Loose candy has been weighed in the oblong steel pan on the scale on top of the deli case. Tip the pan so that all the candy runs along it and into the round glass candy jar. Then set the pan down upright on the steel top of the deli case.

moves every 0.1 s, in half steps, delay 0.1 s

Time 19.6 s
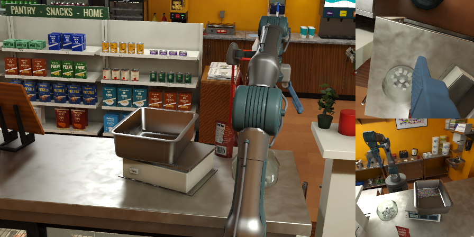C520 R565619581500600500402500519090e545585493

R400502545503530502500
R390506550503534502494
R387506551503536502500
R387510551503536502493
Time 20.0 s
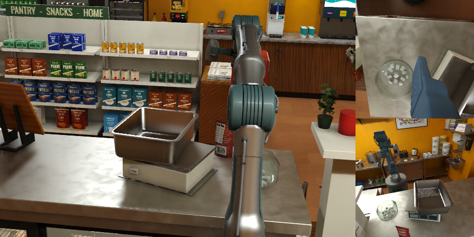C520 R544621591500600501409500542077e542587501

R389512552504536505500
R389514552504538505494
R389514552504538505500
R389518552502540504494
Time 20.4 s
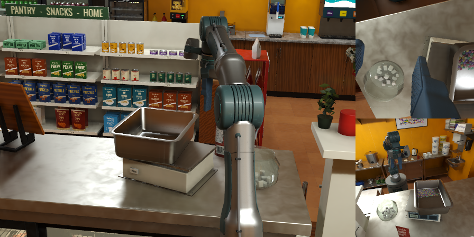C520 R521624602499600503423498564064e536590512

R390520550501540505500
R392522551503542507497
R393526549503544507500
R394528548503546507500
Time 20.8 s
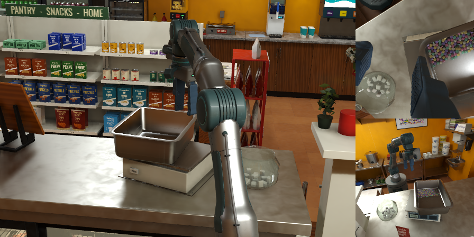C520 R502628612498600504443495582055e529595522

R395532549505550508500
R397536550506554509500
R404542547507560511500
R414546541505564515500
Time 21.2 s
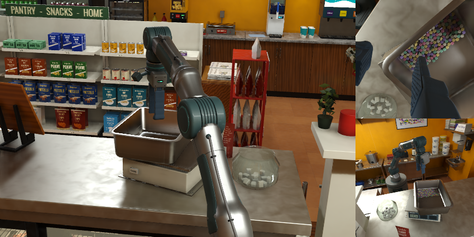C520 R480635623496600508476491597055e518605535

R434544532503562514500
R457538521500554512500
R479530508498542508500
R493520500497530505500
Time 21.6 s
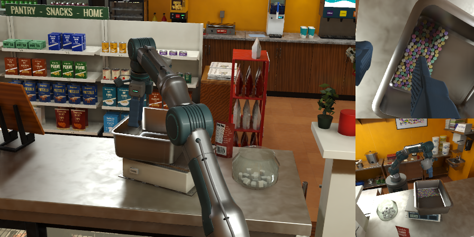C520 R467644630492599512518490598055e511612541

R499512497498518503500
R502504497
hold
hold
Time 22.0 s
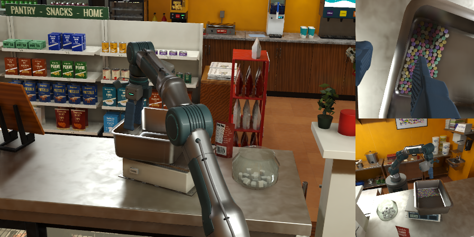C520 R466647630492599511529491595055e510613541

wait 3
R507496493
hold
hold
R503496495
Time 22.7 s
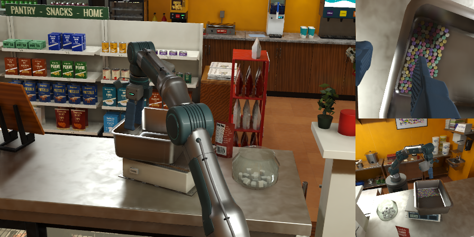C520 R466646630492599511529491595055e511612540

hold
hold
R503512495
R504534493498500499500
R504554493
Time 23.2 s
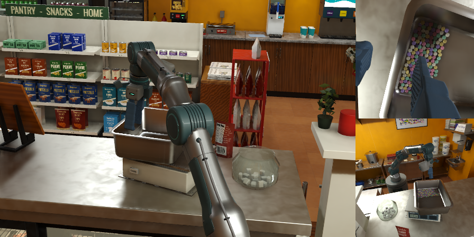C520 R466647630492599511529491595055e511611540

R503566495497500498500
R501566494
R500562493498500499492
R502554489
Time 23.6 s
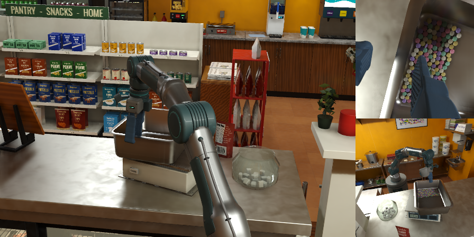C520 R466660629493599509529493596055e512609538

R503550488502500501483
R501542487
R498534485
R498520487
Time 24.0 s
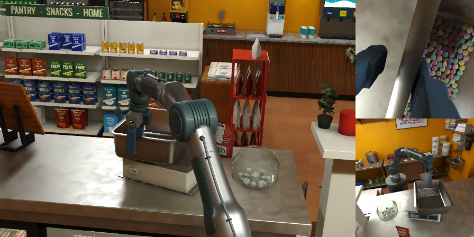C520 R466671627493599509529493596038e513607535

R500510488500500500462
hold
R501500494500502500500
R500498496
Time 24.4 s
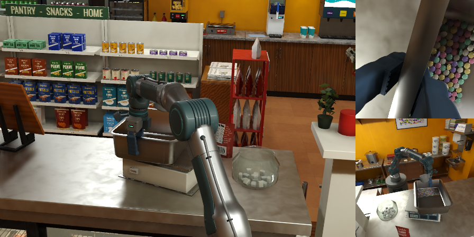C520 R466674626493599509528493596003e513606534

hold
hold
hold
R502484497
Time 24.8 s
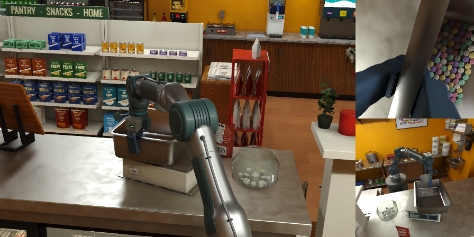C520 R466674626493599508529494596002e512607535

R502468497
R502452497
R505444499
R507446500
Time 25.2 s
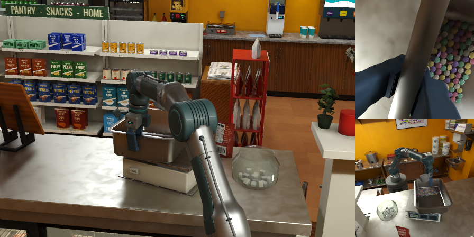C520 R465671626491600505529498596002e513608536

R507448497
hold
R503480499
R503492499
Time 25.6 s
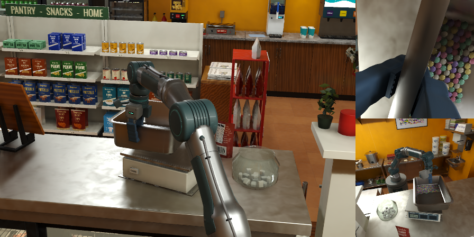C520 R466663626492599506530497595002e513607536

hold
R504490498512500496500
R504488498513500494500
R504488498514500492500
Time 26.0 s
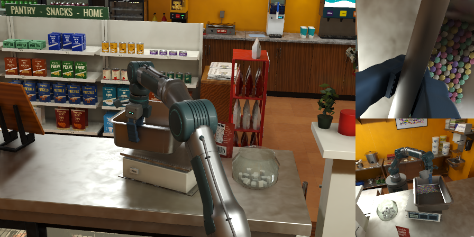C520 R465663626491599506529496595002e513607535

hold
hold
R504492498509498496500
hold
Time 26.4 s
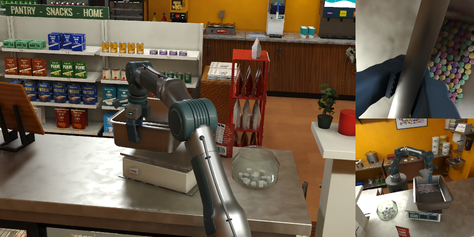C520 R465663626493599508529494595002e513607535

R505490496510500495500
R504488498
hold
hold
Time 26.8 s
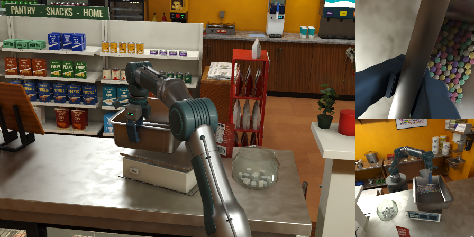C520 R466663626493599509529493595002e513606534

hold
hold
R506472494507502500500
R508450491504504505500
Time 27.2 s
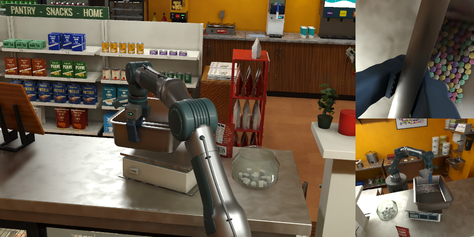C520 R466663626493599509529494596002e513606534

R511428490501506510500
R514420488499508513500
R514416488501510514500
R516416489501510514500
